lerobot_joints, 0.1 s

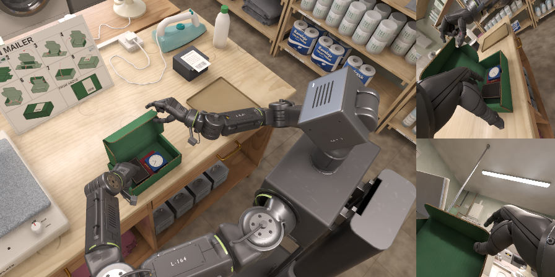R joints 39 21 -62 109 -37 -45 87, 570 58 1076, 73 48 -49, 54 2 84, 25, tips 13 13 104, 13 66 105, 5 37 63, -8 34 54, -18 33 50. L joints 90 70 -108 105 118 -39 -50, 482 241 970, 5 -9 -100, -39 91 -10, 61, tips 13 11 103, 13 -89 104, 5 -37 62, -8 -34 55, -18 -33 50. Torso joints 774. Base. Camera 49 502 1945, 31 -47 -83, -76 -65 9
{"right_j1.pos": 39.5, "right_j2.pos": 21.3, "right_j3.pos": -61.6, "right_j4.pos": 108.8, "right_j5.pos": -36.8, "right_j6.pos": -45.3, "right_j7.pos": 87.4, "right_grip.pos": 31, "right_thumb_x.pos": 12.9, "right_thumb_y.pos": 13.4, "right_thumb_z.pos": 104.2, "right_index_x.pos": 12.9, "right_index_y.pos": 65.8, "right_index_z.pos": 105.1, "right_middle_x.pos": 5.4, "right_middle_y.pos": 36.7, "right_middle_z.pos": 63.2, "right_ring_x.pos": -8.5, "right_ring_y.pos": 34.2, "right_ring_z.pos": 54.4, "right_little_x.pos": -18.2, "right_little_y.pos": 32.6, "right_little_z.pos": 49.6, "left_j1.pos": 90.2, "left_j2.pos": 69.6, "left_j3.pos": -107.8, "left_j4.pos": 104.9, "left_j5.pos": 117.9, "left_j6.pos": -39.1, "left_j7.pos": -50.2, "left_grip.pos": 76, "left_thumb_x.pos": 12.7, "left_thumb_y.pos": 10.9, "left_thumb_z.pos": 103.1, "left_index_x.pos": 12.9, "left_index_y.pos": -89.1, "left_index_z.pos": 103.8, "left_middle_x.pos": 5.3, "left_middle_y.pos": -36.6, "left_middle_z.pos": 62.2, "left_ring_x.pos": -8.1, "left_ring_y.pos": -34.1, "left_ring_z.pos": 55.4, "left_little_x.pos": -17.6, "left_little_y.pos": -32.9, "left_little_z.pos": 50.2, "t1.pos": 774.1, "forward.pos": 0.0, "left.pos": 0.0, "turn_left.pos": 0.0}

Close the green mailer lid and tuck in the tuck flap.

{"right_j1.pos": 44.5, "right_j2.pos": 21.9, "right_j3.pos": -62.7, "right_j4.pos": 113.5, "right_j5.pos": -20.4, "right_j6.pos": -52.7, "right_j7.pos": 80.3, "right_grip.pos": 35, "right_thumb_x.pos": 13.0, "right_thumb_y.pos": 12.1, "right_thumb_z.pos": 104.3, "right_index_x.pos": 12.9, "right_index_y.pos": 67.7, "right_index_z.pos": 105.1, "right_middle_x.pos": 5.4, "right_middle_y.pos": 36.8, "right_middle_z.pos": 62.7, "right_ring_x.pos": -8.5, "right_ring_y.pos": 34.3, "right_ring_z.pos": 54.5, "right_little_x.pos": -18.0, "right_little_y.pos": 32.6, "right_little_z.pos": 49.6, "left_j1.pos": 85.8, "left_j2.pos": 70.5, "left_j3.pos": -102.9, "left_j4.pos": 93.1, "left_j5.pos": 129.1, "left_j6.pos": -45.8, "left_j7.pos": -65.2, "left_grip.pos": 76, "left_thumb_x.pos": 12.9, "left_thumb_y.pos": 10.2, "left_thumb_z.pos": 103.1, "left_index_x.pos": 13.0, "left_index_y.pos": -89.4, "left_index_z.pos": 103.9, "left_middle_x.pos": 5.3, "left_middle_y.pos": -36.7, "left_middle_z.pos": 62.7, "left_ring_x.pos": -8.1, "left_ring_y.pos": -33.7, "left_ring_z.pos": 55.4, "left_little_x.pos": -17.3, "left_little_y.pos": -32.9, "left_little_z.pos": 50.4, "t1.pos": 774.2, "forward.pos": 0.0, "left.pos": 0.1, "turn_left.pos": 0.0}
